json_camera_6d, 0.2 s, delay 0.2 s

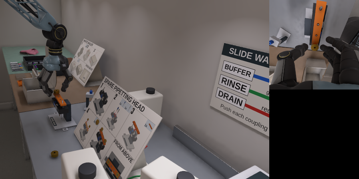R -384 -4 1107, -9 92 37, -81 15 -57, 40, tips 0 -33 176, 30 46 178, 0 31 178, -30 46 178. Camera 592, 8 -93 -37
{"arm": {"position": [-0.384, -0.004, 1.107], "rotation": [0.586, 0.350, -0.731, -0.805, 0.151, -0.574], "gripper": 0.040, "thumb": [0.000, -0.033, 0.176], "index": [0.030, 0.046, 0.178], "middle": [0.000, 0.031, 0.178], "ring": [-0.030, 0.046, 0.178]}}

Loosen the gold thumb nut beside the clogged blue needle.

{"arm": {"position": [-0.385, -0.006, 1.106], "rotation": [-0.175, 0.347, -0.921, -0.980, -0.148, 0.131], "gripper": 0.040, "thumb": [0.000, -0.032, 0.176], "index": [0.030, 0.046, 0.178], "middle": [0.000, 0.030, 0.178], "ring": [-0.030, 0.046, 0.178]}}
